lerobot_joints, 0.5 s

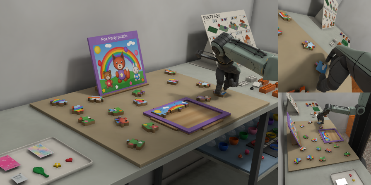R joints 43 -3 99 -34 -81 66, 324 -369 26, -1 0 -100, -31 -95 0, 30, tips 22 22 130, 22 90 131, 8 52 89, -13 49 80. Torso joints 771. Base. Camera 302 1242 585, 21 -91 -35, -97 -25 6
{"j1.pos": 42.9, "j2.pos": -2.7, "j3.pos": 98.8, "j4.pos": -33.7, "j5.pos": -80.5, "j6.pos": 65.8, "grip.pos": 26, "thumb_x.pos": 21.9, "thumb_y.pos": 22.0, "thumb_z.pos": 129.6, "index_x.pos": 21.8, "index_y.pos": 89.9, "index_z.pos": 130.5, "middle_x.pos": 8.2, "middle_y.pos": 52.1, "middle_z.pos": 89.4, "ring_x.pos": -13.4, "ring_y.pos": 48.7, "ring_z.pos": 79.6, "t1.pos": 771.1, "forward.pos": 0.0, "left.pos": 0.0, "turn_left.pos": 0.0}

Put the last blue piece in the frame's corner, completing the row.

{"j1.pos": 42.9, "j2.pos": -2.6, "j3.pos": 97.3, "j4.pos": -33.8, "j5.pos": -79.3, "j6.pos": 66.6, "grip.pos": 25, "thumb_x.pos": 21.8, "thumb_y.pos": 23.5, "thumb_z.pos": 129.1, "index_x.pos": 21.7, "index_y.pos": 88.4, "index_z.pos": 130.5, "middle_x.pos": 8.2, "middle_y.pos": 52.1, "middle_z.pos": 89.2, "ring_x.pos": -13.3, "ring_y.pos": 48.5, "ring_z.pos": 79.4, "t1.pos": 771.1, "forward.pos": -0.2, "left.pos": 0.0, "turn_left.pos": 0.0}
